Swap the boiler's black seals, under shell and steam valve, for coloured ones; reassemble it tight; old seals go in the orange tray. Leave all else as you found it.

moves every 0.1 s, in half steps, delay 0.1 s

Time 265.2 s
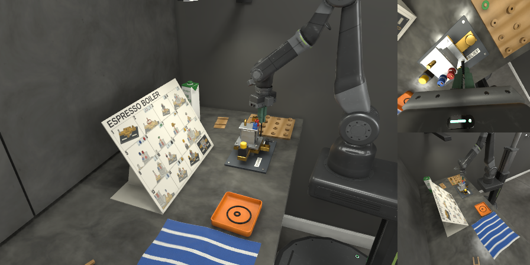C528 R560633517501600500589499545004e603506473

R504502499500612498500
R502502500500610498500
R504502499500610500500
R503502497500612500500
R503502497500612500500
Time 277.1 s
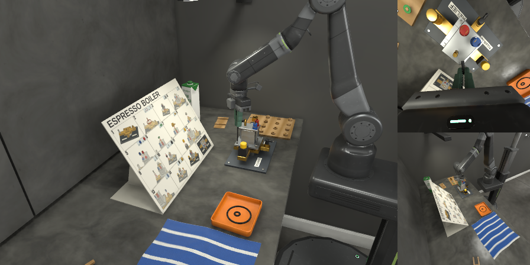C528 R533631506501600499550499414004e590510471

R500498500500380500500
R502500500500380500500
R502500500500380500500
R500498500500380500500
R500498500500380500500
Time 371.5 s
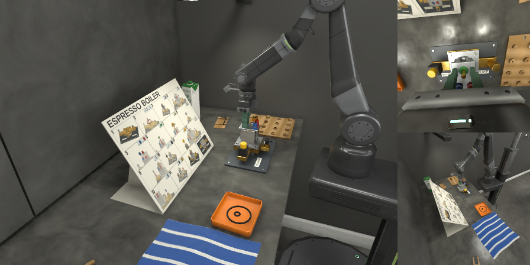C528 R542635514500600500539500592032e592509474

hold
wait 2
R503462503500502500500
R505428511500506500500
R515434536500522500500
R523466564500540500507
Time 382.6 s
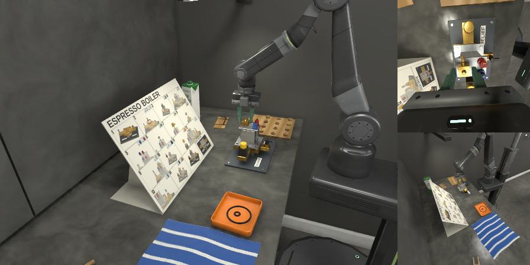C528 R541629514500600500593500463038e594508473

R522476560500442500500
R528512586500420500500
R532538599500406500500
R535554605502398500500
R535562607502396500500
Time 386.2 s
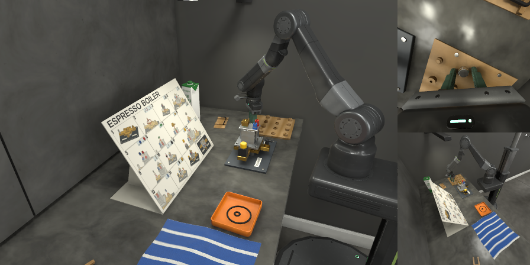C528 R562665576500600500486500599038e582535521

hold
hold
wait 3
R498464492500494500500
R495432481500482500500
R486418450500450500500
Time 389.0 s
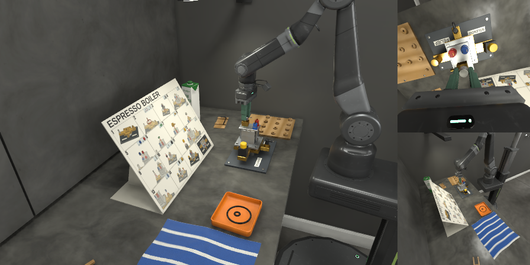C528 R541627514500600500445500417023e597507472

hold
hold
R501498498500546500500
R501498498500594500500
R501500498500614500500
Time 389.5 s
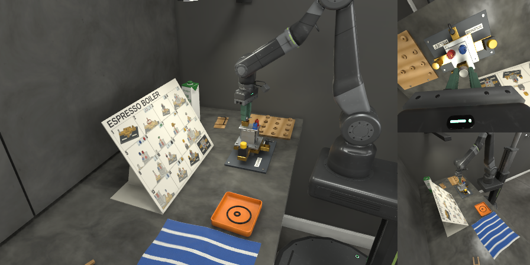C528 R542627514500600500428500431023e597507472

R501500498500616500500
R501498498500616500500
R501498498500618500500
R501500498500618502500
R501500498500616502500
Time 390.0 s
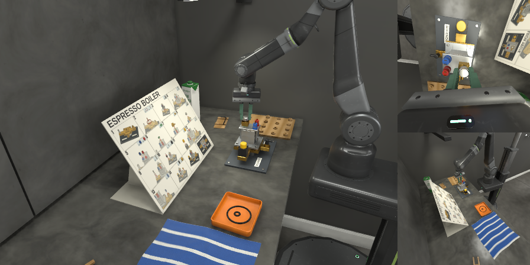C528 R541628514500600500404500529023e597507472

R501498498500616500500
R501498498498616500500
R501498498500616500500
R501498498500616500500
R501498498500616502500
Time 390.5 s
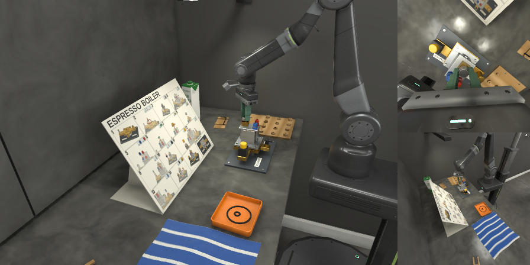C528 R541628514500600500489500599023e597507472

R501498498500616502500
R501498498498616500500
R501498498498616500500
R501498498500614500500
R501498498500614500500
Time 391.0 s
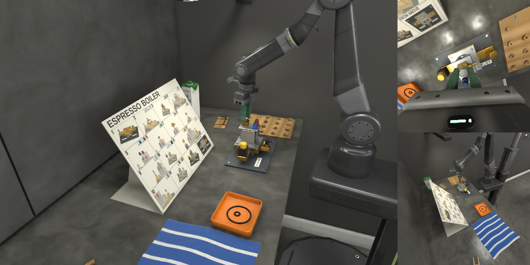C528 R541628514500600500575500566023e597507472

R501498498500616502500
R501498498500616502500
R501498498500616500500
R501498498498616500500
R501498498500616502500
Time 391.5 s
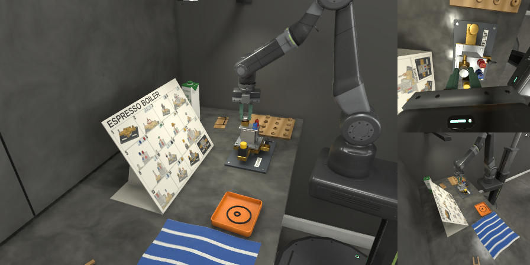C528 R541628514500600500594500467023e596507472

R501498498500614502500
R501498498500614502500
R501498498500616500500
R501498498500616502500
R501500498500608502510
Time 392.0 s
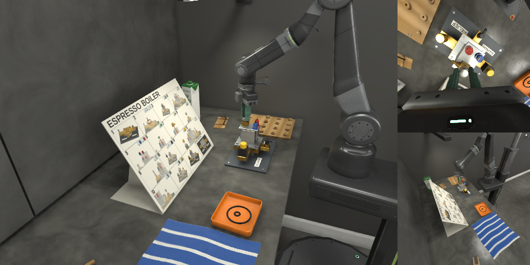C528 R542628514500600500517500402023e596507472

R501500498500568500508
R501498498500526500500
hold
hold
hold
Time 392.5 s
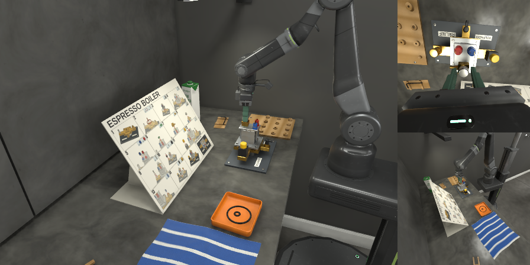C528 R542628514500600500476500403031e597507472

R502500500500492500500
R502500500500452500500
R500498500500408500500
R500498500500388500500
R502498500500384500500
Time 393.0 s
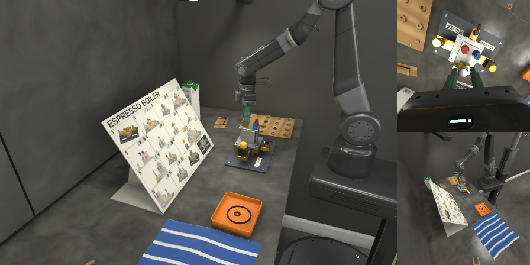C528 R541628514500600500521500402031e597507472

R502500500500384500500
R502500500500384500500
R501500498500384500500
R501498498500384500500
R502498500500384500500
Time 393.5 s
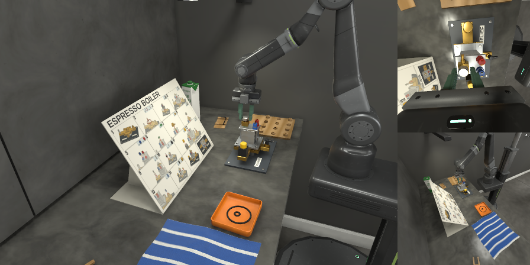C528 R541628514500600500596500471031e597507472

R500498500500384500500
R500498500500384500500
R502500500500384500500
R502500500500384500500
R502500500500384500500
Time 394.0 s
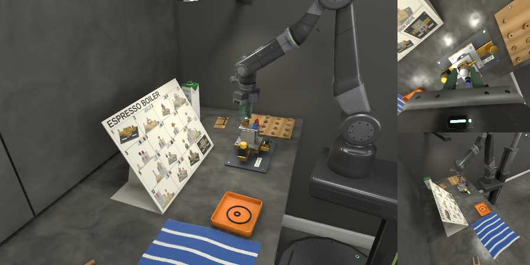C528 R541628514500600500571500570031e597507472

R502498500502382500500
R502498500502382500500
R502498500500384500500
R502500500500384500500
R502500500500384500500
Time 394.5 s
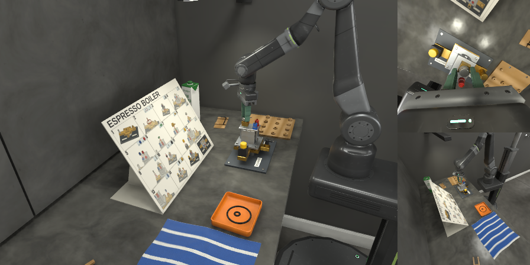C528 R541628514500600500473500596031e597507472

R501500498500384500500
R500498500500384500500
R500498500500392500469
R502498500500432500500
R502500500500474500500
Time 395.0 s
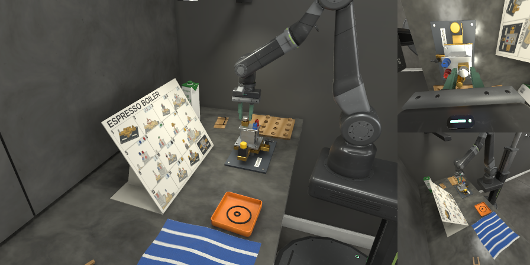C528 R541628514500600500404500528031e597507472

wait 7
R502500501
hold
hold
R502500501502548500500
R502502501502596500500
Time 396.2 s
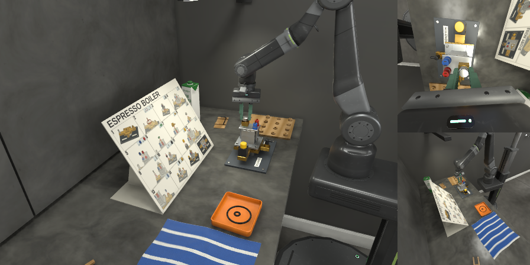C528 R541628514500600500403500523023e596507472

R504502501500614500500
R504502501500616500500
R504502501500618500500
R504502499500618500500
R504502499500616500500
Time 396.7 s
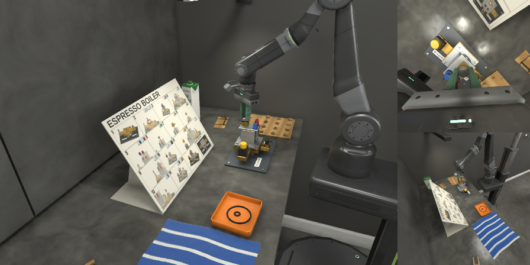C528 R541628514500600500465500594023e597507472

R504502499500616500500
R504502499500618500500
R504502499500618500500
R504502499500618500500
R503502497500616500500
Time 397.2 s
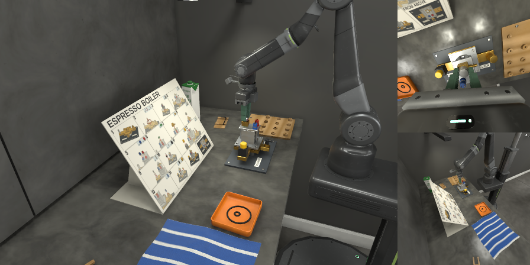C528 R541628514500600500565500576023e596507472

R503502497500616500500
R503502497500618500500
R503502497500618500500
R503502497500618500500
R503502497500616500500
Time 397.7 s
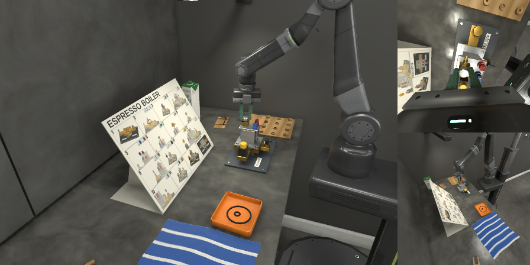C528 R542628514500600500598500479023e596507472

R501502498500616500500
R501502498500618500500
R501502498500618502500
R501502498500618502500
R501502498500610500510
